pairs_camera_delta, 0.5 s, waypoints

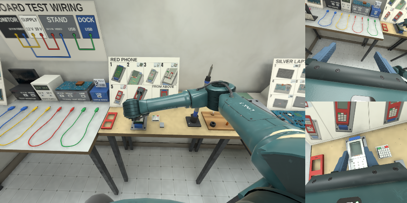R -70 52 634, 2 12 99, 100 2 -2, 45. L -559 231 149, 3 -14 99, 100 7 -2, 110. Base. Head -22 38. Camera 486, 0 -79 -61

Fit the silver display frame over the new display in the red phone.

R: position x=+0 y=+8 z=+6 rotation rx=+0.2 ry=-0.1 rz=+0.2 grip=-10 | base forward=+0 left=+0 turn_left=+0.0
